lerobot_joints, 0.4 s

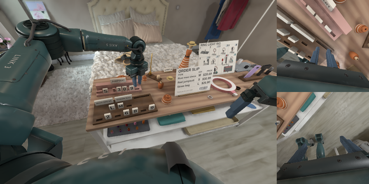R joints 122 63 -100 126 -68 97 -118, 338 -243 903, 0 0 -100, 0 -100 0, 110. L joints 105 31 -112 84 -76 78 107, 527 159 788, 1 0 -100, 84 -53 1, 24. Torso joints 212. Base. Head 17 44. Camera 108 24 1143, 69 21 -70, 29 -96 0
{"right_j1.pos": 121.7, "right_j2.pos": 63.5, "right_j3.pos": -99.5, "right_j4.pos": 125.7, "right_j5.pos": -67.5, "right_j6.pos": 97.2, "right_j7.pos": -117.6, "right_grip.pos": 100, "left_j1.pos": 105.4, "left_j2.pos": 30.5, "left_j3.pos": -111.8, "left_j4.pos": 84.2, "left_j5.pos": -75.6, "left_j6.pos": 77.6, "left_j7.pos": 107.3, "left_grip.pos": 21, "t1.pos": 211.5, "forward.pos": 0.0, "left.pos": 0.0, "turn_left.pos": 0.0, "pan.pos": 17.0, "tilt.pos": 44.1}

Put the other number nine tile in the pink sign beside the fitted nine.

{"right_j1.pos": 121.8, "right_j2.pos": 63.5, "right_j3.pos": -99.5, "right_j4.pos": 125.6, "right_j5.pos": -67.5, "right_j6.pos": 97.3, "right_j7.pos": -117.6, "right_grip.pos": 100, "left_j1.pos": 104.9, "left_j2.pos": 28.4, "left_j3.pos": -109.3, "left_j4.pos": 89.9, "left_j5.pos": -77.1, "left_j6.pos": 77.9, "left_j7.pos": 74.1, "left_grip.pos": 21, "t1.pos": 211.0, "forward.pos": -0.1, "left.pos": 0.0, "turn_left.pos": 0.0, "pan.pos": 17.0, "tilt.pos": 44.1}
